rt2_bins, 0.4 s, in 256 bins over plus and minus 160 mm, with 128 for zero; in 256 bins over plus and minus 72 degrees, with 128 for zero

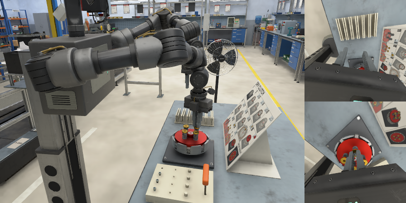R 541 19 132, 0 0 -100, 86 -51 0, 9. L 521 277 222, 0 0 -100, 90 -43 0, 46. Base. Camera 493 -869 575, -15 92 -36, 99 15 -2

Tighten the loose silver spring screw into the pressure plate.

0 128 128 128 128 128 46 255 128 128 128 128 128 128 149 128 128 128
